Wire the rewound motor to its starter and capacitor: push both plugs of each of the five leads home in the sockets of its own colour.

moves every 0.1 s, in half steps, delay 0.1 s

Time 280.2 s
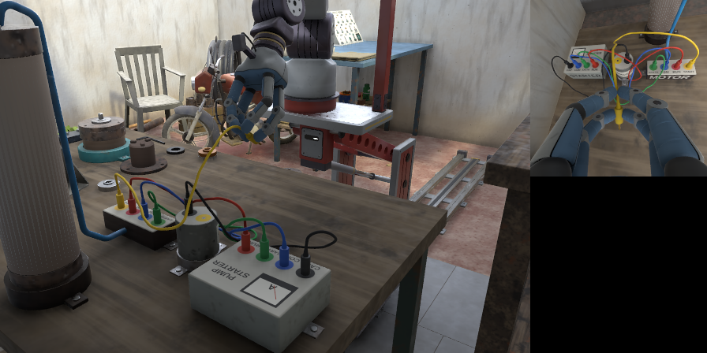C522 R491550438472571436416515553000t518491648i518506648m482511646r482489646e522431536

R491472443474522525500
R490492433476524525500
R488504432478524526500
R488520432482526528500
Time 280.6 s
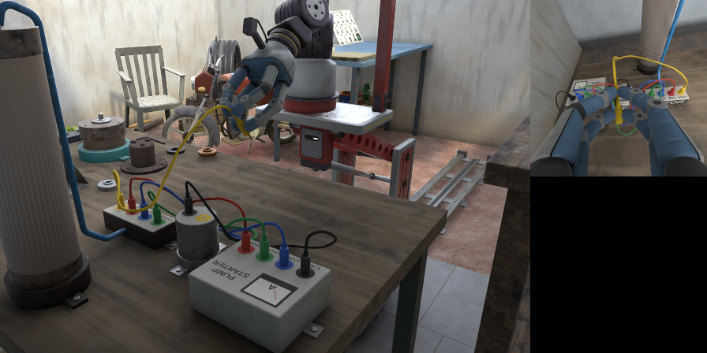C522 R488545425451553431423511563000t518491648i518506648m482511646r482489646e526438524

R490530436483528529500
R493548449486528529500
R494560464490526531500
R491568473493526531500
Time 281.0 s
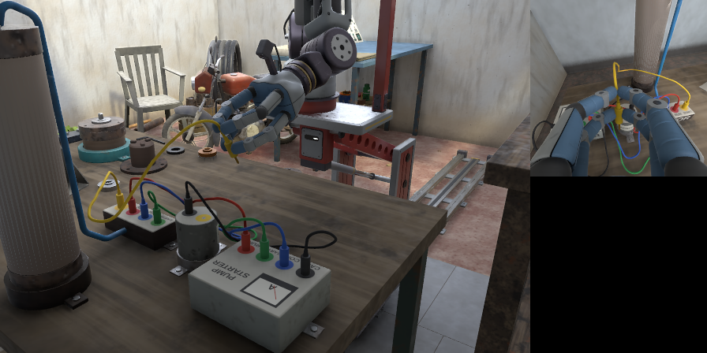C522 R485552414429534438435503576000t518491648i518506648m482511646r482489646e532455503

R483566475490526531500
R474552472486526529500
R466534469482526528500
R470518473482522525500
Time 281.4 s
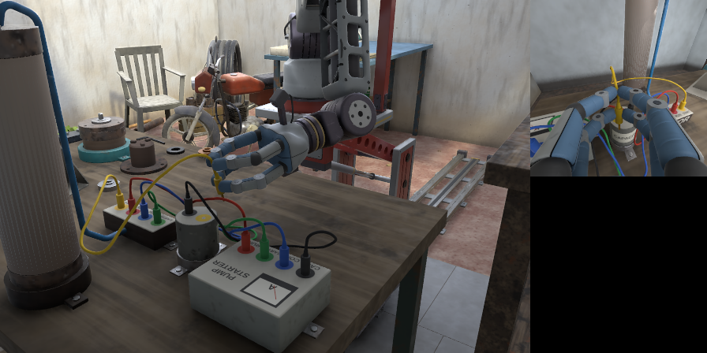C522 R481563409414513451451497587000t518491648i518506648m482511646r482489646e534477488

R479510481485518519500
R490502493491510511500
hold
hold
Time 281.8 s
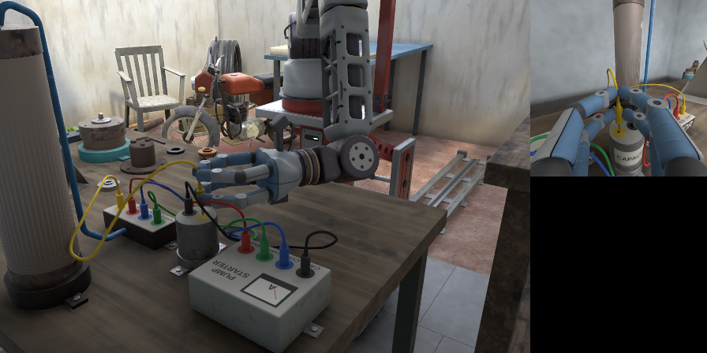C522 R477564406408499460460499592000t518491648i518506648m482511646r482489646e534486483

hold
hold
R501500499t500528483i500461473m500467480r500533480
R503502497t500536475i500452459m500457468r500543468
R501508499t500536474i500452458m500457467r500544467
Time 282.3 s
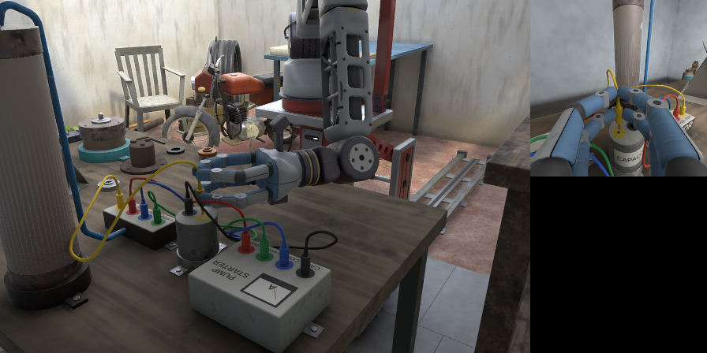C522 R477564406408499460460499592000t518492647i518505648m482511646r482489646e534486483

R500512500t500535475
R500514500t500532477i500456461
R501512499
R501516501i500455460
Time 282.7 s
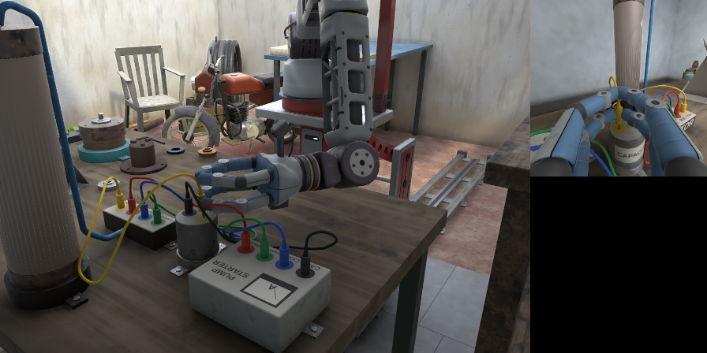C522 R477567405408498460460499592000t518495646i518503647m482510646r482489646e534488482

R501520501
R501528501
R501528501
R501534501
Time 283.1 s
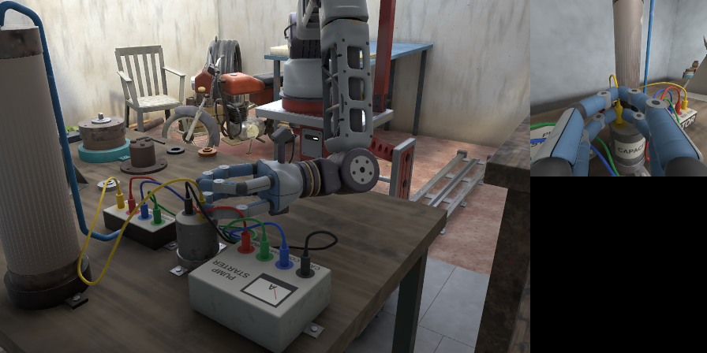C522 R477569406408498460460500592000t518495646i518503647m482510646r482489646e535491481

R501534501
R501532501r500543467
hold
hold
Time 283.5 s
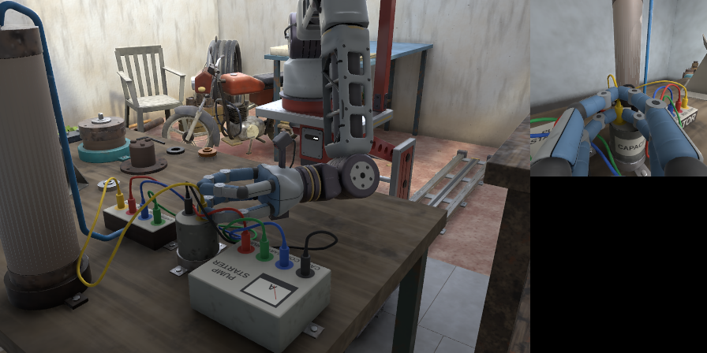C522 R478570406408496461460500592000t518495646i518503647m482511646r482490646e535493481

R500518500
R500506500
R500500500
R500498500
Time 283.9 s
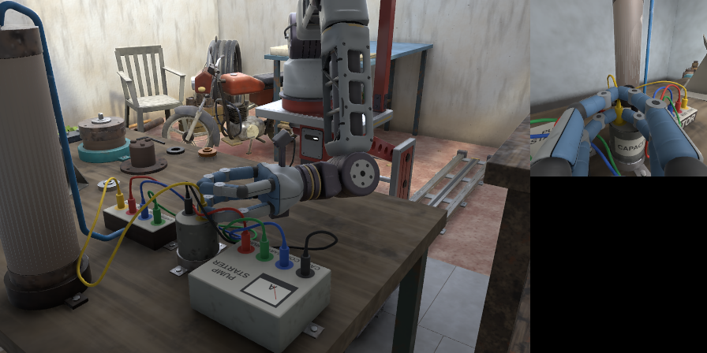C522 R478570406408498460460499592000t518495646i518503647m482510646r482490646e535492481

R500498500
hold
R500498500
hold
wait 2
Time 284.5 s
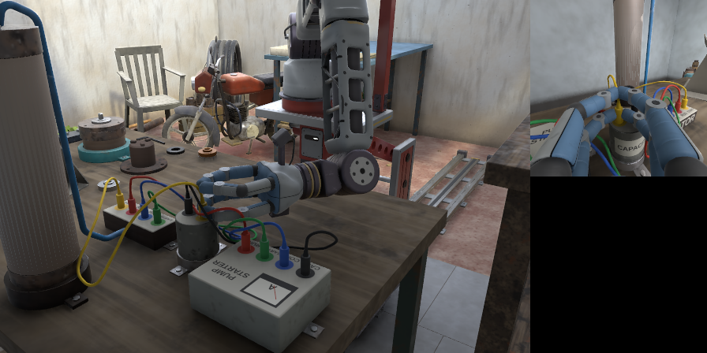C522 R478570406408498460460499592000t518495646i518503647m482510646r482490646e535491482

R500504500
R500508500t500532478i500455461m500458468r500543468
Rt500522485i500466474m500467478r500533478
R499508499t500502496i500493492m500489494r500511494
Rt500487500i500514499m500507500r500493500
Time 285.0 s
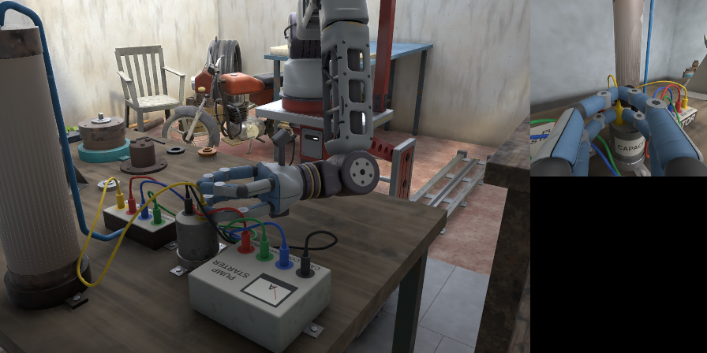C522 R478570406408498460460499592000t518494645i518503646m482511646r482489646e535491481

Rt500486501i500518500m500510501r500490501
R500506500i500520502m500510501r500489501
Ri500510501m500507501r500490501
Ri500502500m500502500r500493501
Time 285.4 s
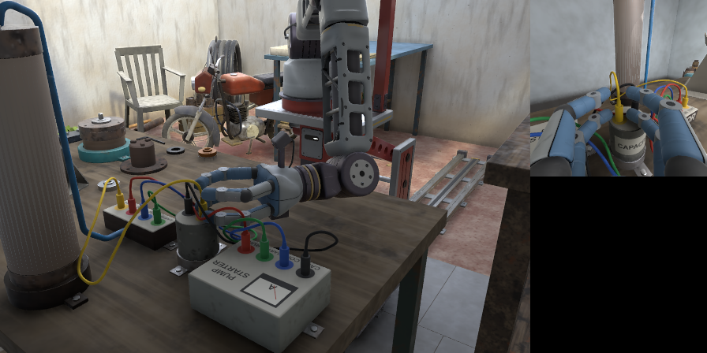C522 R477571406408498460460499592026t518480646i518522646m482521646r482480646e535492481

Ri500498500m500499500r500495501
Rr500498501
R500498500
Rr500501500
R503498500
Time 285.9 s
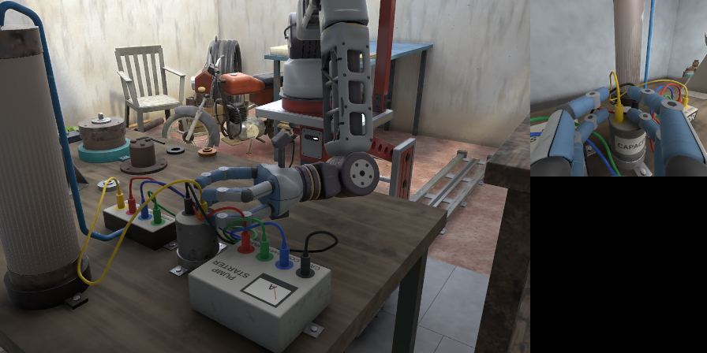C522 R478570406408499460460499592024t518480647i518520646m482520646r482477647e535491481

R510496505500498500500r500502500
R519490509503496500500r500502500
R525480512503496500500r500502500
R528470512504496499500t500498500i500503500m500502500r500499500
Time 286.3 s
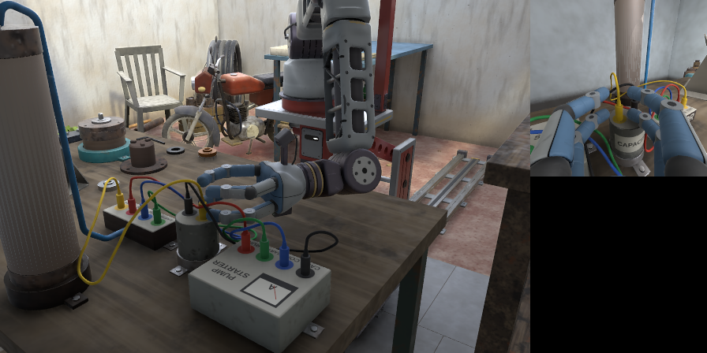C522 R480569407409499459459498591024t518480647i518520646m482520646r482479647e536488483

R524462511506498492500t500494500i500506500m500506500r500495500
R519456509511502482500t500493500i500508500m500508500r500493500
R514454506512504472500
R511452503514506468500t500497500
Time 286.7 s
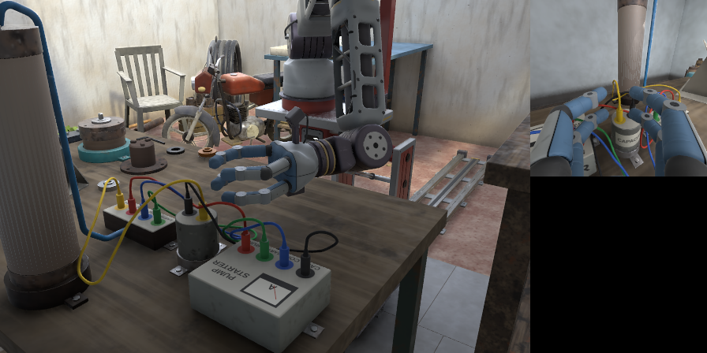C522 R485561409409509458458497591036t518474647i518526646m482526646r482474647e539475489

R508450503515504467500
R507450502517504465500
R504450504515502464500
R504452502514502465500
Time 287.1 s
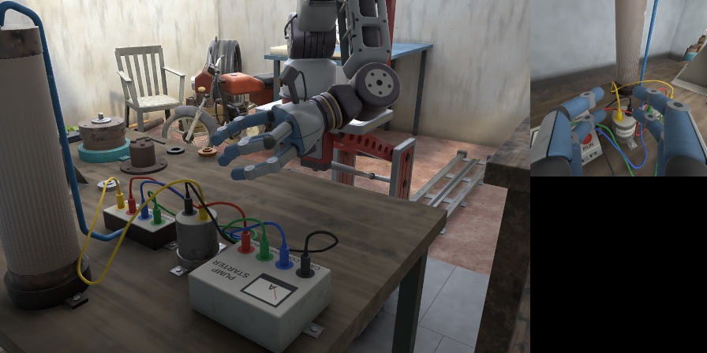C522 R487552409413534464460497592040t518472647i518528646m482528646r482472647e537460499

R504452502511502468500
R503458500508500473500
R501474501505500485500
hold
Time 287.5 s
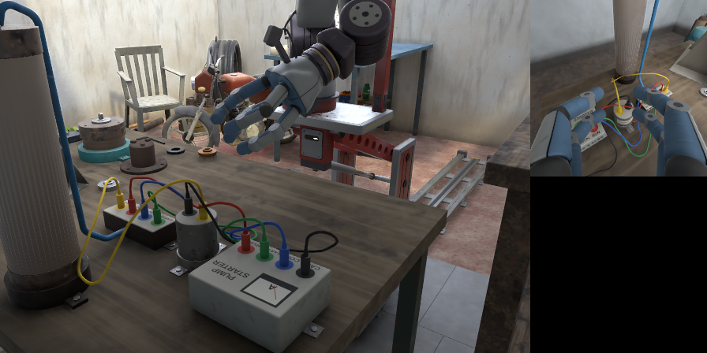C522 R488543410423554467460499592040t518472647i518528646m482528646r482472647e534452506

hold
R500498500500500500500
hold
hold
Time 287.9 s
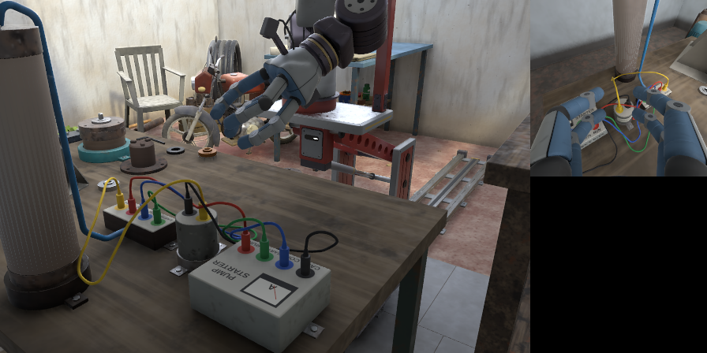C522 R488543410423555467460499592040t518472647i518528646m482528646r482472647e534452506

hold
hold
hold
hold
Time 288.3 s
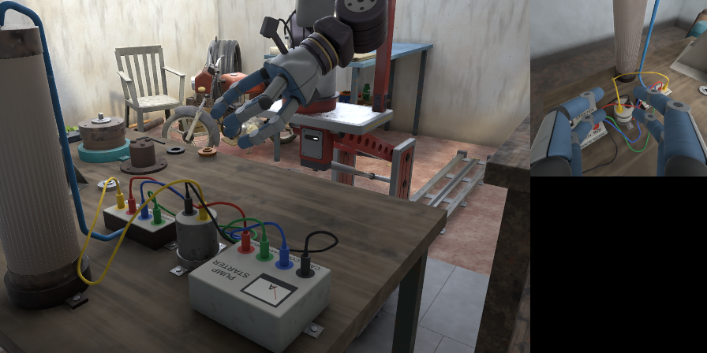C522 R488543410423555467460499592040t518472647i518528646m482528646r482472647e534452506

hold
hold
hold
hold
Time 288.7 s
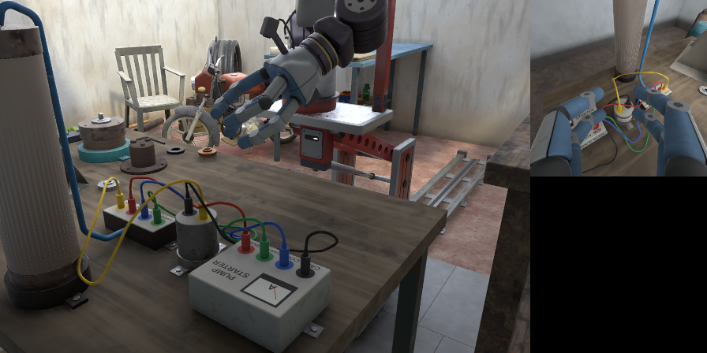C522 R488543410423555467460499592040t518472647i518528646m482528646r482472647e534452506

done
